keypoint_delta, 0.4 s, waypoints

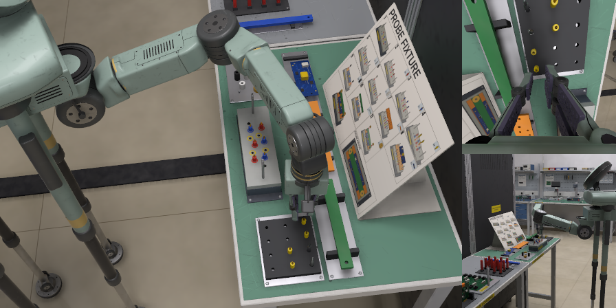R 94 1039 608, -1 100 0, -100 -1 5, 20. Camera 1918, -5 81 59, 100 6 0

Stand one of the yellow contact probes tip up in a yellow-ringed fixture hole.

R504513492502500500502501500
